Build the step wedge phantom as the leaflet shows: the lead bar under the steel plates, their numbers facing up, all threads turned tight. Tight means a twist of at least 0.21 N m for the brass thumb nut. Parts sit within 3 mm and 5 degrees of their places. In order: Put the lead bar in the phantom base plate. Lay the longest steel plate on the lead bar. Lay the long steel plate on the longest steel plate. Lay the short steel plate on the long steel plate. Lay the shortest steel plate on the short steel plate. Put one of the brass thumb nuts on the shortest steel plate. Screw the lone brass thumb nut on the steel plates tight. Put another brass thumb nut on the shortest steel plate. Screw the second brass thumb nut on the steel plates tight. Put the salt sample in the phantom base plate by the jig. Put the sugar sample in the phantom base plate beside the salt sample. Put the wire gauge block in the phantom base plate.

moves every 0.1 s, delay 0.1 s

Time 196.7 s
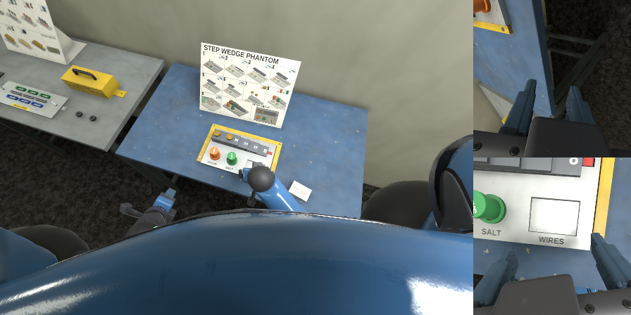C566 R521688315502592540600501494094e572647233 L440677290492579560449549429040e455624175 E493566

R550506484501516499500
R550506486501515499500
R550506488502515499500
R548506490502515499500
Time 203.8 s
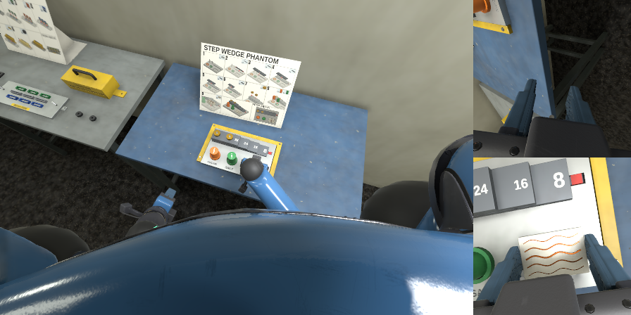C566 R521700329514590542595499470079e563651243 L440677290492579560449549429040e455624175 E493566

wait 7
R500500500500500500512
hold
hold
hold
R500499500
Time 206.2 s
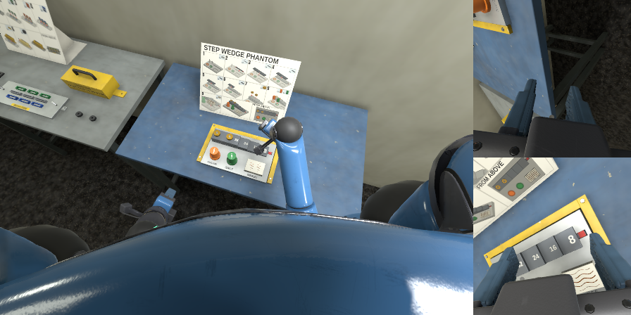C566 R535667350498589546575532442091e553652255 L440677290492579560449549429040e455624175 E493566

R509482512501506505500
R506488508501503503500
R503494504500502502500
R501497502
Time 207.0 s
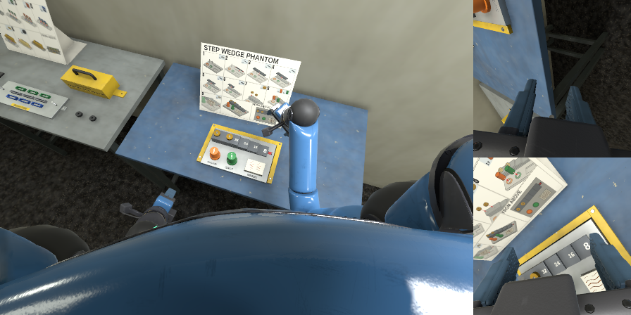C566 R540658357493588547566540436091e552651264 L440677290492579560449549429040e455624175 E493566

hold
hold
hold
hold
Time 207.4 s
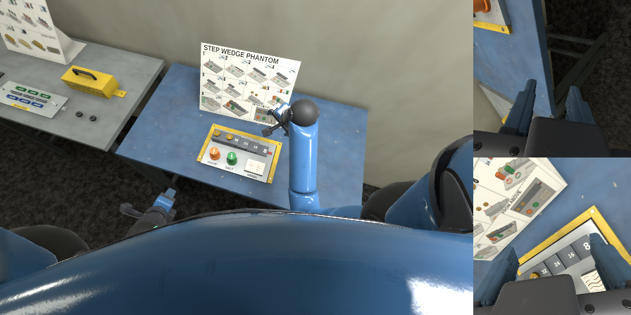C566 R540658357493588547566540436091e552651264 L440677290492579560449549429040e455624175 E493566

hold
hold
hold
hold
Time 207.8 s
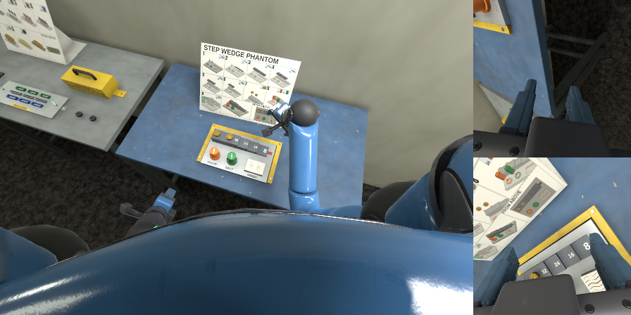C566 R540658357493588547566540436091e552651264 L440677290492579560449549429040e455624175 E493566

done
